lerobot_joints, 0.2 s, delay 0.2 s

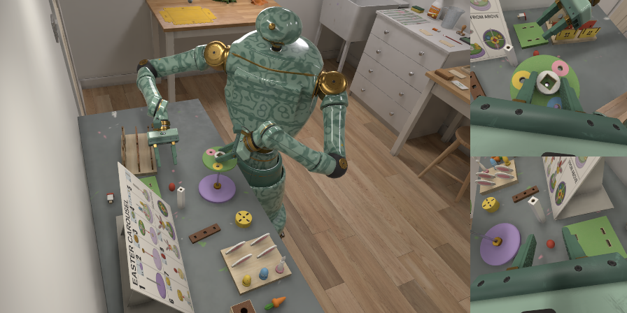R joints 49 67 -48 119 -128 50 -6, 531 -235 127, 58 49 -65, 64 -77 0, 48. L joints 62 23 -53 114 -135 83 -30, 462 -53 188, 14 -75 -64, -98 -19 0, 40. Torso joints 280. Base. Camera 1319 253 1023, -71 -21 -68, -36 93 10
{"right_j1.pos": 48.7, "right_j2.pos": 67.0, "right_j3.pos": -48.5, "right_j4.pos": 119.3, "right_j5.pos": -127.8, "right_j6.pos": 50.3, "right_j7.pos": -5.9, "right_grip.pos": 43, "left_j1.pos": 62.1, "left_j2.pos": 22.5, "left_j3.pos": -52.5, "left_j4.pos": 113.6, "left_j5.pos": -135.5, "left_j6.pos": 83.1, "left_j7.pos": -30.3, "left_grip.pos": 37, "t1.pos": 279.6, "forward.pos": 0.0, "left.pos": 0.0, "turn_left.pos": 0.0}

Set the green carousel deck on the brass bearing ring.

{"right_j1.pos": 48.7, "right_j2.pos": 67.0, "right_j3.pos": -48.5, "right_j4.pos": 119.3, "right_j5.pos": -127.7, "right_j6.pos": 50.3, "right_j7.pos": -5.9, "right_grip.pos": 43, "left_j1.pos": 57.6, "left_j2.pos": 23.1, "left_j3.pos": -54.2, "left_j4.pos": 112.1, "left_j5.pos": -136.7, "left_j6.pos": 78.6, "left_j7.pos": -32.2, "left_grip.pos": 29, "t1.pos": 279.6, "forward.pos": 0.1, "left.pos": 0.2, "turn_left.pos": 0.0}
